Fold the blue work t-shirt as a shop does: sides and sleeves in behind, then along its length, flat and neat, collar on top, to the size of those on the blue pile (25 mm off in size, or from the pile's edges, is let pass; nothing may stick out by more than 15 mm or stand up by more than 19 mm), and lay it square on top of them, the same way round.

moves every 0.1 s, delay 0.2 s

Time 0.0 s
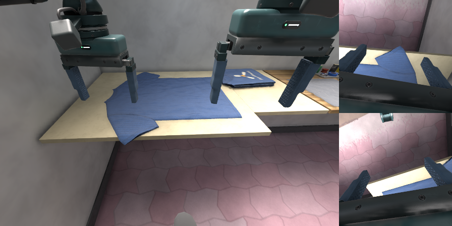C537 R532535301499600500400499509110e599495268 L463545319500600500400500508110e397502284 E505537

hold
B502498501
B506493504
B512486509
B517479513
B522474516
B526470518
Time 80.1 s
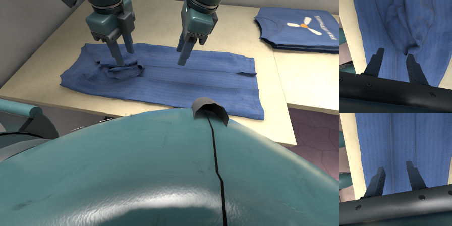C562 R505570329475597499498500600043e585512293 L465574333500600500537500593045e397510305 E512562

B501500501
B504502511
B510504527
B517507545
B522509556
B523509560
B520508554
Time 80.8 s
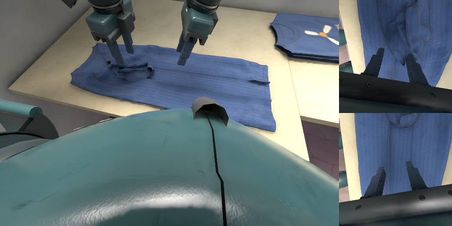C562 R505570329474597500498500600043e587512290 L465574333499600500537500593045e398510306 E512562

B515506541
B508504522
hold
hold
hold
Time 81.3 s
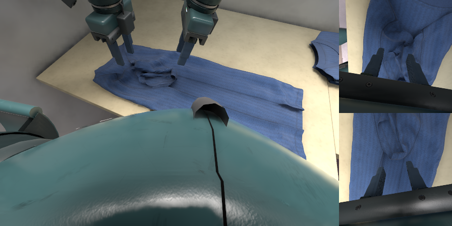C562 R505570329475597499498500600043e585512293 L465574332500600500537500593045e397510305 E512562

hold
hold
R500500500500499500500
R500501500500498499500 L501500499500500499500
R499501499501496499500 L501501499499500498500
R499502499501493498500 L502502498499500498500
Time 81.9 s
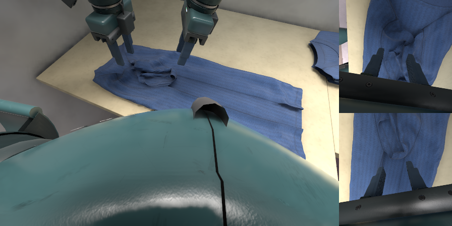C562 R505570329475597499498500600043e585512293 L465574333500600500537500593045e397510305 E512562

R498503499501490498500 L503502498499500497500
R498504499501489497500 L503503498498500496497
R498505499502487496500 L503504497498500496500
R498506499502485496500 L504505497498500495500
R498507499502483496500 L504506496498500495500
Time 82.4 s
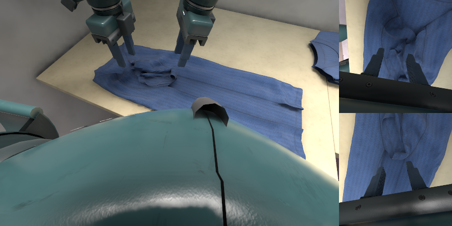C562 R504571329478598498484499599043e583513294 L467575332504600498537500593042e395511305 E512562

R498507499502483496500 L504506496498500495500
R498508499502483496500 L504506497498500495500
R499508499502483496500 L504507497497500494500
R499509500502483495500 L504508497497500494500
R498509500502484495497 L504508498498500495500
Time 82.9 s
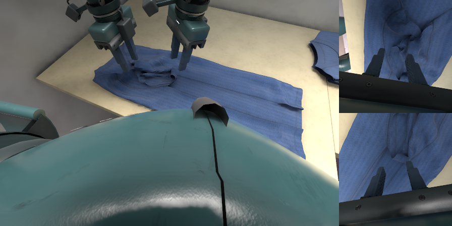C562 R503575328487599496455497589043e578515296 L469578330513599494537500593042e393515304 E512562

R498510500502484496500 L504508498498500495500
R499510501503483496500 L503508498498500495497
R499510501503483496500 L503508498498499494500
R499510501502484496500 L504508498498499495500
R499510501501490497500 L504509498498500497500
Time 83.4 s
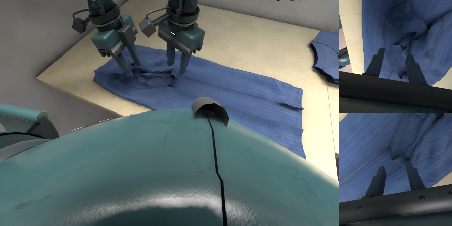C562 R503580328496600498429498571040e573517298 L471582328523597490538501593042e391519303 E512562

R498511501501495499500 L503510499
R498512500 L502510499
R498512500500500500500 L502511499
R498512501 L502510499
R498511501 L501509499
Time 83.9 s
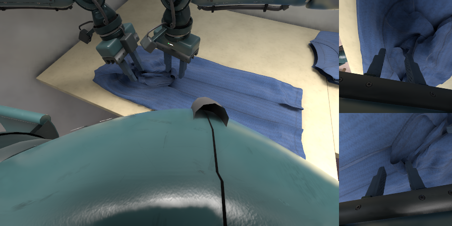C562 R502586329500600500418500558040e571519300 L472587328528595488537501593039e390522303 E512562

R499508501e497501501 L501508500
R499506501 L501506500500500499500
R500504500 L501504500
R500503500
L500501500
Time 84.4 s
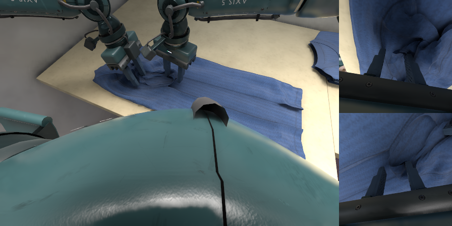C562 R501591329500600500419500558040e569521300 L473592327528595488537501593039e391523304 E512562

hold
hold
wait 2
R500500500500500500481 L500500500500500500481
hold
hold
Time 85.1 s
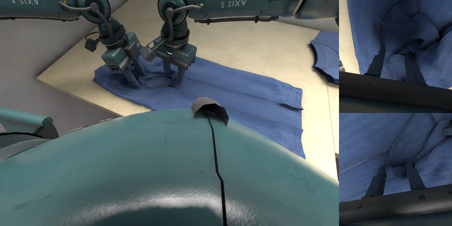C562 R501592329500600500419500558040e569522300 L473592327529595488537501593039e391524304 E512562

hold
R500500500500500500497 L500500500500500500497
R500500500500500500490 L500500500500500500490
hold
R500500500500500500510 L500500500500500500510
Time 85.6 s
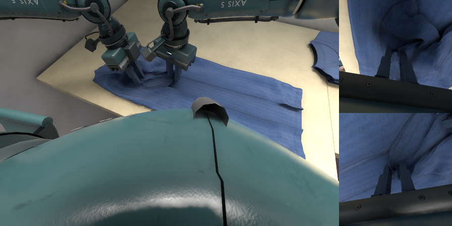C562 R501592329500600500419500558014e569522300 L473592327529595488537501593013e391524304 E512562

hold
hold
R500500500500500500480 L500500500500500500490
L500500500500500500490
L500500500500500500490
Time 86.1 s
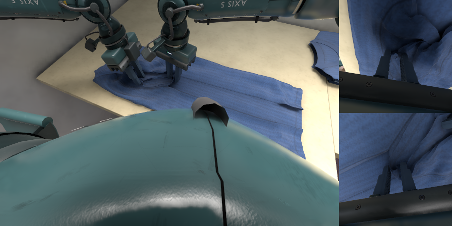C562 R501592329500600500419500558021e569522300 L473592327529595488537501593020e391524304 E512562

L500500500500500500495
L500500500500500500495
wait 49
R500499500 L500499500
R500497500 L500496501
R501494500 L499492502
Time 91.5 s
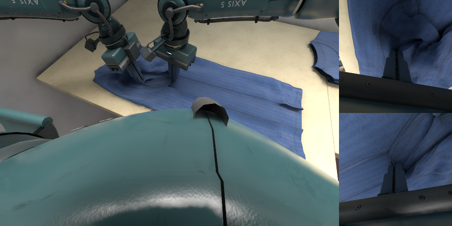C562 R501592329500600500419500558003e569522300 L473592327529595488537501593003e391524304 E512562

R502492501 L499490503
R502491501 L499488504
R502491501 L499488504
R502491501 L499488504500500501500
R502491501 L499488504
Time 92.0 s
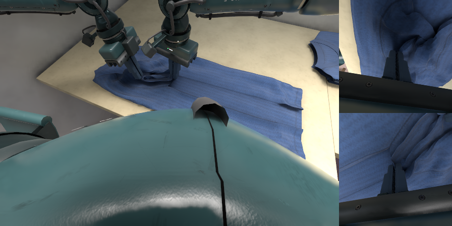C562 R502589330500600500419500558003e570520300 L473588328529595488537501593003e391522304 E512562

R502491501 L499488504
R502492501 L499489503
R502494500 L499492502e501494499
R501496500 L499495502
L500497501
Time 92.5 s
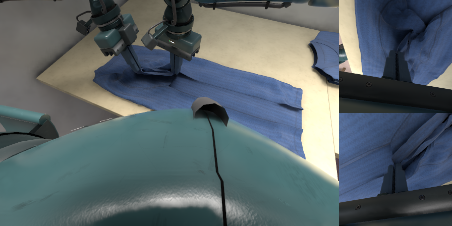C562 R503584330500600500419500558003e571518299 L472582331528595488537501593003e391520304 E512562

hold
hold
hold
R500499500 L500499500
R500498501500500499500 L500497501
R501496501 L501494502
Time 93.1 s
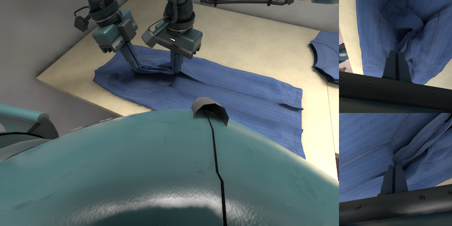C562 R503583330500600500419500558003e571517299 L472580331528595488537501593003e391519303 E512562

R501494501 L501491502501500500500
R501492502501500500500 L501487503501500499500
R501490504 L501484504501500499500
R502488505502500499500 L502482505501500499500
R502487506 L504480506502500500500
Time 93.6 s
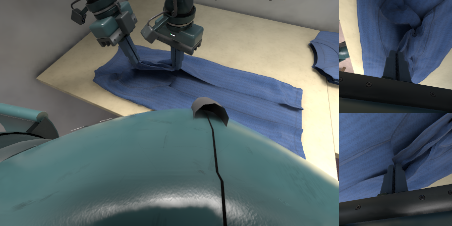C562 R503580331501600501419500558003e571516299 L473576332529595489537500593003e391518303 E512562

R502485506502500499500 L504477508502500499500
R503484508502500499500 L505475511502500499500
R504484509502500499500 L505476512502500499500
R504485510502500499500 L506477513503500499500
R504486511503500498500 L506478514503500499500
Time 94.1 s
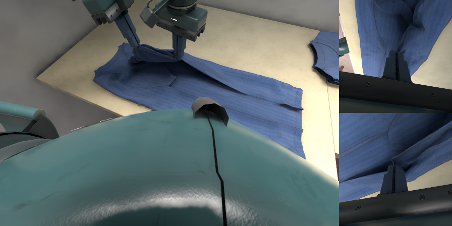C562 R505572334502600504419499558003e571513298 L475564337530595492537496593003e393514304 E512562

R505487511503500498500 L507480515502500499500
R506489512504500498500 L508482517503500498500e510490504
R506490514505500498500 L509484520505500498500
R507490516505500498500 L510485522506500498500
R507490517505500498500 L511485524506500498500
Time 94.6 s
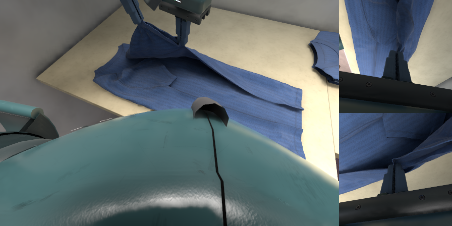C562 R507565340505599510419498558003e570509297 L478553345533594497537490592003e398510306 E512562

R508491518505500497500 L512486526506500497500
R508492518506500497500 L512487527505500497500
R508493519506500498500 L512489528505500497500
R509494520506500498500 L513490528506500498500
R509495519505500497500 L513492527506500498500
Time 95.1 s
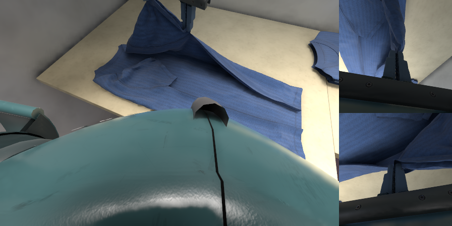C562 R511560350509598520419496558003e568507296 L484546358537593506537480591003e405507310 E512562

R508496519505500497500 L512494527506500498500
R508498518505500498500 L511497526506500497500
R508500518505500498500 L511499525506500497500
R508501517505500497500 L511501525505499498500
R508502518505499497500 L511501525505499498500
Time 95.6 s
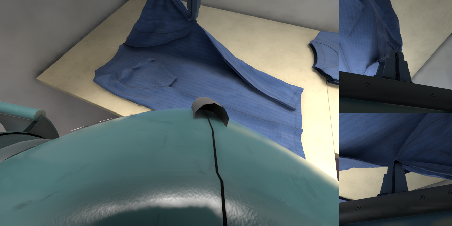C562 R515558360513595529419494558003e567507296 L491543373541590515536469588003e414507314 E512562

R508503518505500498500 L511502524505500497500
R508504517505500498500 L510504524506500497500
R508504516505500498500 L510506523506500498500
R507505515505500498500 L509506522505500498500
R506505514504500498500 L509506520504500498500
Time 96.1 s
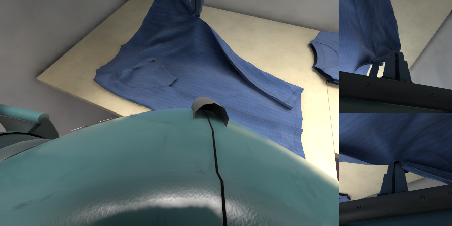C562 R520559369517591537418492557003e565508297 L497545386544587523534460585003e421509318 E512562

R506505513503500498500 L507507518504499498500
R506505511503500498500 L507506515504499499500
R505505509503500499500 L505506512503500499500
R503504507502499499500 L504505510502500499500
R502503506502500499500 L503504508502500499500
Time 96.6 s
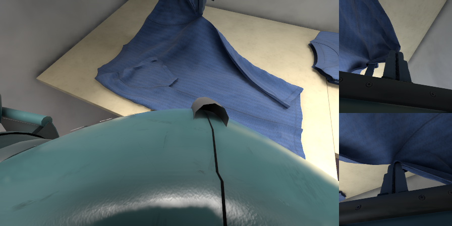C562 R523562376520588543418491557003e564511298 L501548395546584529533453582003e428513321 E512562

R502502503 L502502505
R501501502 L501501503
hold
hold
hold
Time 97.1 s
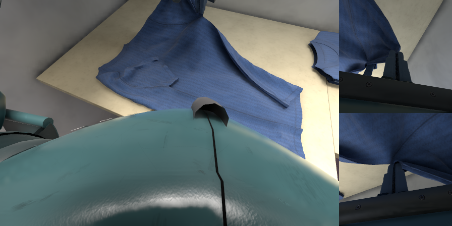C562 R524563379521587545418490556003e564512299 L502550398547583530533451581003e431515322 E512562

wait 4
R500500499
L499499499
R500500497499500500500 L498498497
R499500496 L497498495
R498500495498500501500 L497498493499500501500
R497500494 L496498491498499501500
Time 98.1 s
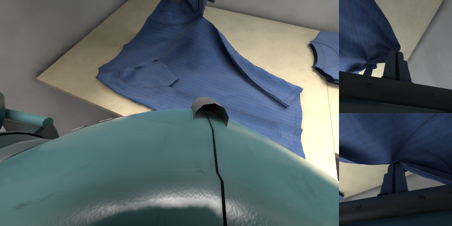C562 R523563378521587545418490556003e564512299 L502550397547583531532451581003e430515322 E512562

R497500492498500501500 L495498489497499501500
R496500491497499501500 L493497488497500501500e492492495
R496500490497499502500e501495498 L493497486497500502500e491492495
R495500489496500502500 L493497484497500502500e489494495
R494500487496500502500 L492498482496500502500
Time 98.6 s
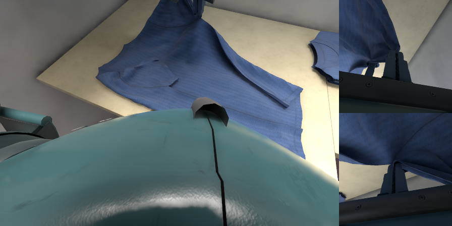C562 R522563375519589542418491556003e565511298 L500548392546584528533455583003e426512321 E512562

R493501486496500502500 L490499480496500502500
R494501486496500502500 L490499479496500502500
R493500486495500502500 L490499478496500502500
R493500485495500502500 L490500478495500502500
R493501485495500502500 L490500479495500502500
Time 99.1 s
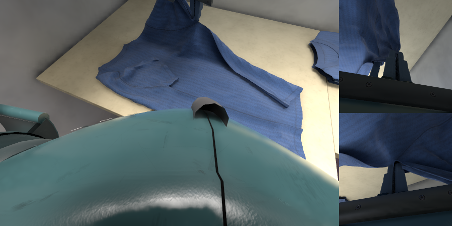C562 R518563368515592536418492557003e566509297 L495547382543587522534461586003e419509318 E512562

R494501485496500502500 L490501478495500502500
R494502484495500502500 L490503477495500502500
R493503484495500502500 L489504477495500502500
R493504484495500502500 L489504476495500502500
R493505484495500502500 L489506476495500503500
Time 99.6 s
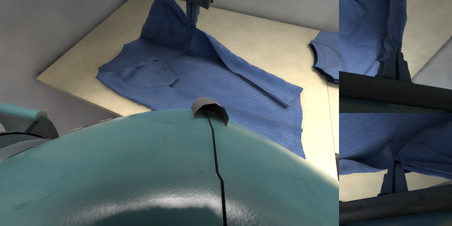C562 R515563360512595528418493557003e567508297 L490548370540591515535470589003e412508314 E512562

R493505484495500502500 L489507477495500503500
R493505485495500502500 L490508477495500502500
R493506485495500502500 L490509477495500502500
R493507485495500502500 L489510477495500502500
R494507485495500502500 L489510477495501502500e489500492
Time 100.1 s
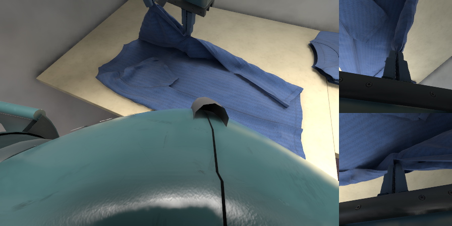C562 R511566351508598519419496558003e568509297 L484551358536593507536479591003e404509310 E512562

R494508485496500502500 L490513477495500502500
R494510486496500502500 L490516477496500502500
R493513486496500502500 L489520477496500502500
R493515486496500502500 L489524478496500502500
R494517487497500501500 L490527478496500502500
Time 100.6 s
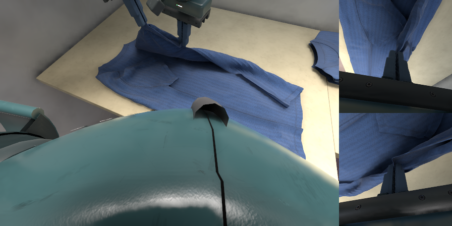C562 R508570343505599511419498558003e569511298 L479558345533594499536488592003e398510306 E512562

R495518488497500501500 L491528479496500502500
R495518488497500502500 L492528482497500501500
R496517490497500502500 L493527484497500501500
R497515492497500501500 L494525486497501501500
R497513493 L495522489498501501500
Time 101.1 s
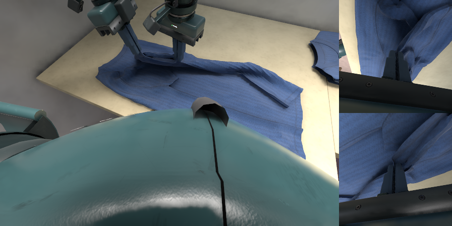C562 R504579336502600505419499558003e570516299 L474572334530595493536495593003e391516303 E512562

R497512494499500500500 L495520491499500501500
R498510495 L496518493499500501500
R499509496499500501500 L497516495
R499508497 L498514496499500500500
R499506498499500500500 L499511496
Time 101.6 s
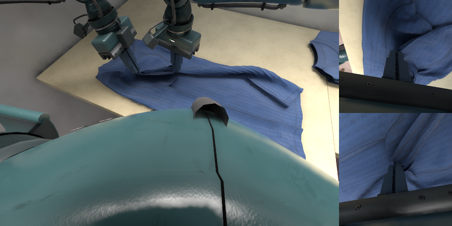C562 R503586333501600502419500558003e570519300 L471584328529595490537499593003e389521302 E512562

R499504499 L499508497499500501500e501499501
R500503499 L499505499e501498501
L500503500e501499501
R500501500
hold
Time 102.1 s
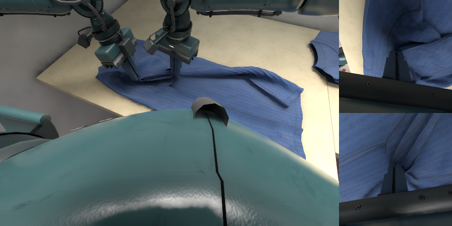C562 R502589332500600500419500558003e570521300 L471589327528595489537500593003e389522302 E512562

hold
hold
R500501500 L498501498499500500500
R499503499499500501500 L497502495
R499504498 L496504494
R499503498500500500500 L497504494
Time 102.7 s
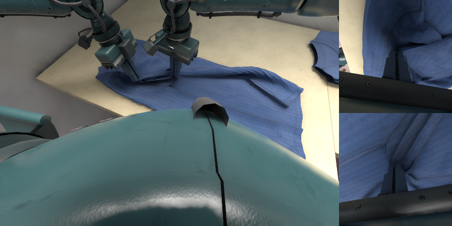C562 R502589332500600500419500558003e570521300 L470590326528595488537501593003e389522302 E512562

R499503499 L497503494
R499503499500500500512 L498502495500500500511
R502502498 L498501495
R504500497500500500521 L497501494499500500521
R505500496 L496500494
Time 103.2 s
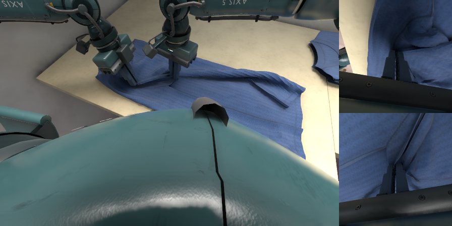C562 R502591331499600500419500558009e570522300 L469591323528595488537501593009e387524300 E512562

R506500496 L496500493500500500500
R508500494 L496499490
R510499492 L495498488
R511499491e511494496 L495495489
R513497492 L495492492
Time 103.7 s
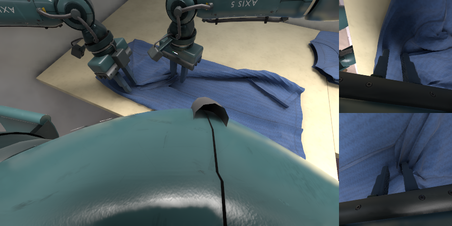C562 R505591328499600500419500558026e574522300 L467591319528595488537501593025e384524297 E512562

R514492493 L496486496
R516486494 L498479500
R520478494 L499473503
R525472494 L500471506
R528472494 L501472507
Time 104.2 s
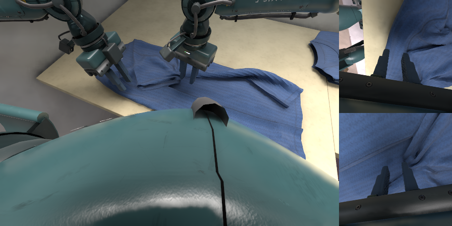C562 R513587324499600500419500558026e581519297 L465584316529595488537501593025e381524293 E512562

R528474495 L501476507e504487501
R526480495 L501482506e503490501
R521487496 L501487505
R512494498 L501493503
R504498499
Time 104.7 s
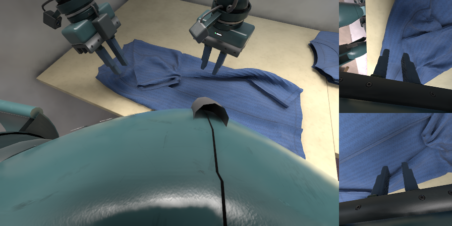C562 R527574322499600500419499558026e594512289 L465571320529595488537501593025e382519293 E512562

hold
hold
R501500500 L500501501500501500500
R503500500 L499501503501502501500
R507500499 L499500506501503501500
R510500498500499500500 L499500509501504502500
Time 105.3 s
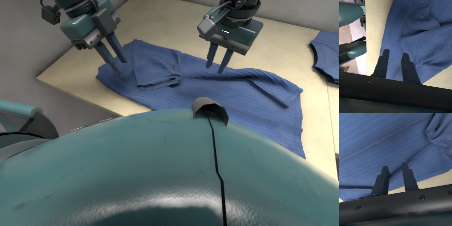C562 R529573321499600500419500558026e597512287 L466570320528595487537501593025e383519294 E512562

R513501497 L499501512502506502500
R516501497 L499502515503508503500
R519501496500499500500 L498502518504510503500
R522500495500499500497 L498502521504511504497
R524501494500499499500e517501485 L498503523504512505500
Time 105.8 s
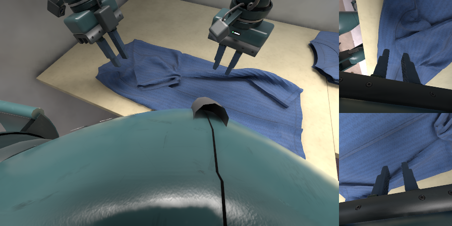C562 R535573320499600500418500558026e602513284 L465571326524596488546500589025e386517297 E512562

R525501495500499499500e516500484 L497504524504512505500
R525501495e516502484 L497505523505513504500
R525501495500499500500e517504483 L497505523505513505500
R524502495500498500500e516504483 L498506523505513505500
R524503496 L498506523505513505497
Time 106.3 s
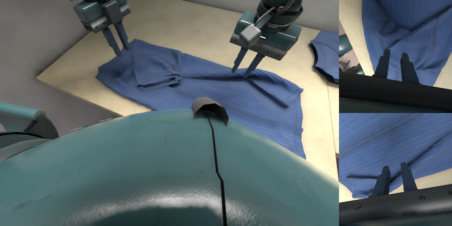C562 R548573317500600500417500556023e611514275 L463572338514599491565498576022e392516303 E512562

R523502496499499500500 L498506523505513505500
R523502495499499499497 L499506522505513505500
R523503495500498499500 L499506522504513504500
R522503496 L499506521503514503500e511498507
R522504496500499500500 L499507521502514501500
